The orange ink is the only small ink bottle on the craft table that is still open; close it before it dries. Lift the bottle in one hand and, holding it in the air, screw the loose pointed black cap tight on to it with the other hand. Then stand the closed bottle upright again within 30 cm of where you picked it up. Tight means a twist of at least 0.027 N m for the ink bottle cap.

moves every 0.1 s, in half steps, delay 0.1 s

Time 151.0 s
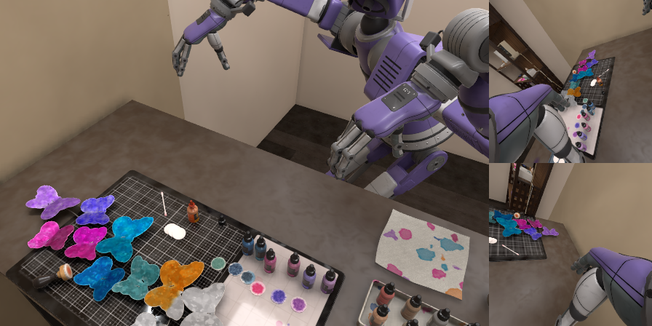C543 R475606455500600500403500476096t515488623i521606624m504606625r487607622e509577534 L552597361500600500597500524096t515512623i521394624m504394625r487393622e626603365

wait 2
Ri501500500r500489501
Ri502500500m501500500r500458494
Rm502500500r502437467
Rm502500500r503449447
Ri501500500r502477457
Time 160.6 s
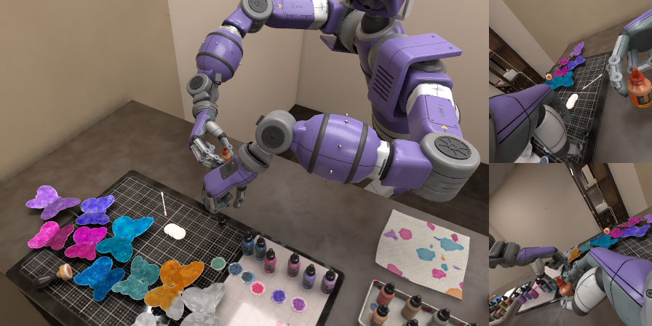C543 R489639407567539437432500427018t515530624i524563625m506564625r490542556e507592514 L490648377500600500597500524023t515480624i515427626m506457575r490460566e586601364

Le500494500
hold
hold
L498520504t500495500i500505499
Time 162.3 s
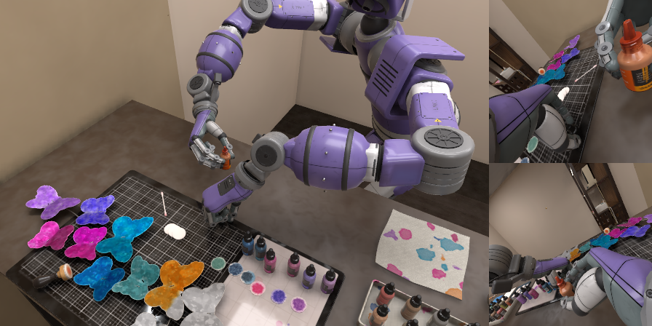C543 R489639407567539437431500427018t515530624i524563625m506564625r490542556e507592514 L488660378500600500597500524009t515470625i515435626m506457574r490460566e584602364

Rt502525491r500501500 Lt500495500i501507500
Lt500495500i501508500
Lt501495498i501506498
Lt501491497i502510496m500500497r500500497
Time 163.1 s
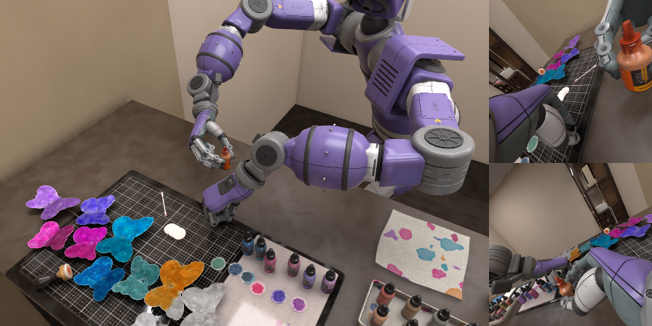C543 R489639407567539437431500427018t515530624i524563625m506564625r490543556e507592514 L489659378500600500597500524004t515467625i516439626m506457571r490460562e585602364

L498476501m500500497r500500497
L498460501500494500500
L498444501500484500500m500500497r500499497
L500426503500474500500t501491498i501509497m500500497
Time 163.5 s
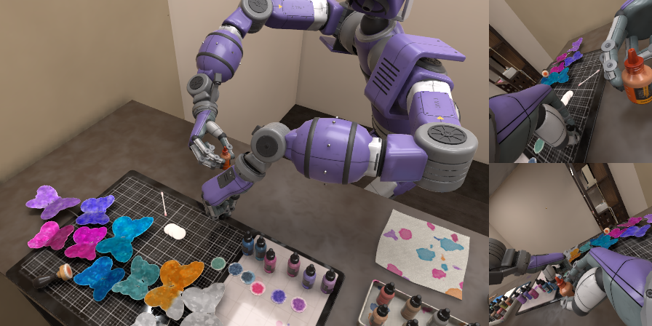C543 R489639407567539437432500427018t515530624i524563625m506564625r490543556e507592514 L488651378500600500596500529003t515467625i516440626m506457567r490459559e584599365

L499418508500468500500t501494499i500507498
L501416520500466500500i500506498m500499500r500499500
L502422532500466497500t501492498r500499501
L503432543500464497500t501491497i501507498
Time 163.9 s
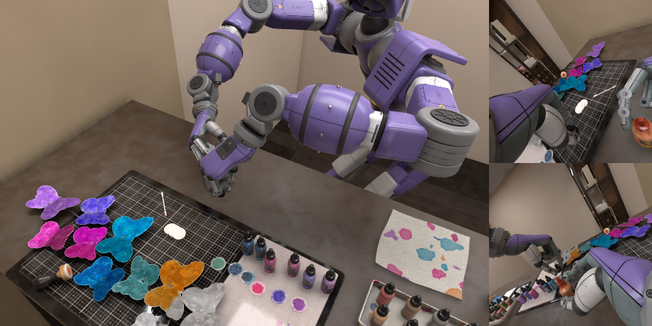C543 R489639407567539437432500427018t515530624i524563625m506564625r490543556e507592514 L489633382500600500585500552005t515468625i515440626m506456566r490458558e580591367

L503442556499464498500t501490497i501509497
L503452569499464498500t501490497m500500499r500500499
L504464576499464498500i502511497m500500498r500500498e449464535
L504482573500464500500r500499498e446474538
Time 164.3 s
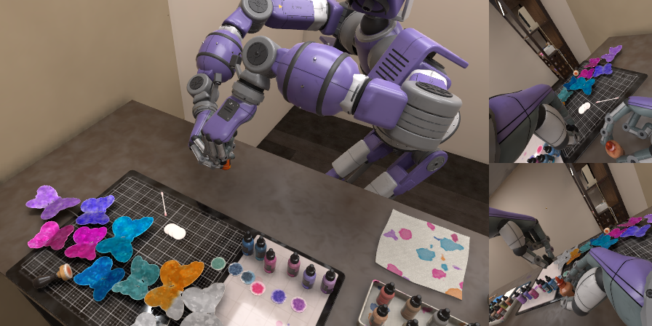C543 R489639407567539437432500427018t515530624i524563625m506564625r490543556e507592514 L490623396500600500568500573004t515467625i515439626m506456565r490458558e571582374

L502496564500466500500m500500498r500499498e449480538
L502504544500474497500
L503506526500482497500
L501504512500490500500t501491497i501509497
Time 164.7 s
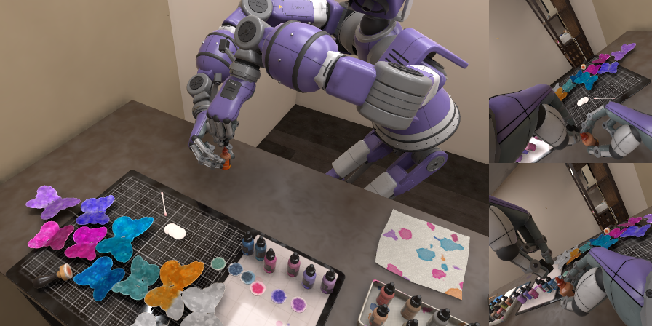C543 R489639407567539437432500427018t515530624i524563625m506564625r490543556e507592514 L490623406501600500552499585004t515467625i516440626m506456563r490457556e562579380

L500502503500496500500t501494498i501506498m500500501r500501501
Lm500500502r500501502
Li500506498m500500503r500501503
L500502500m500500503r500501503
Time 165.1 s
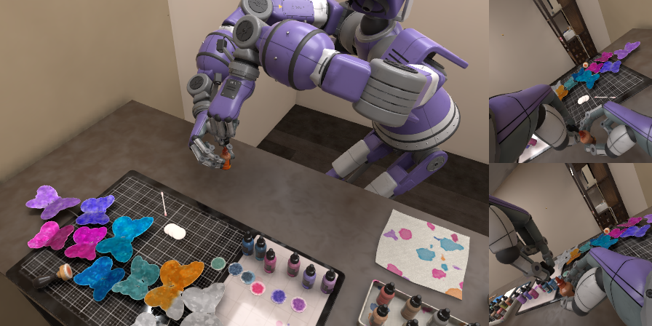C543 R489639407567539437431500427018t515530624i524563625m506564625r490543556e507592514 L490623407501600500550500586005t515467624i516439626m507456565r490458558e561579381

L499506498
L497512500
L497518500503500500500
L497520500
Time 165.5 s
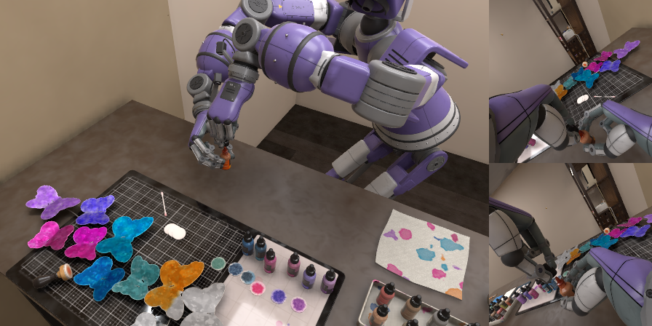C543 R489639407567539437431500427018t515530624i524563625m506564625r490543556e507592514 L490626407501600501550499586005t515467624i515439626m507456567r490459560e561580380

L499516498
L499510498
hold
hold
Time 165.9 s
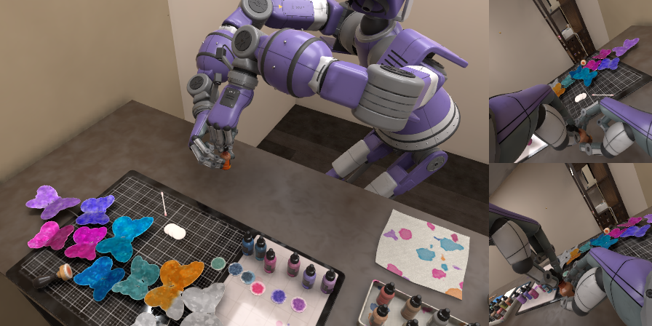C543 R489639407567539437431500427018t515530624i524563625m506564625r490543556e507592514 L489628406500600501551499586005t515467624i515439626m507456567r490459560e561581380

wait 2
L501502502501500502500
hold
L502504499
L500504500
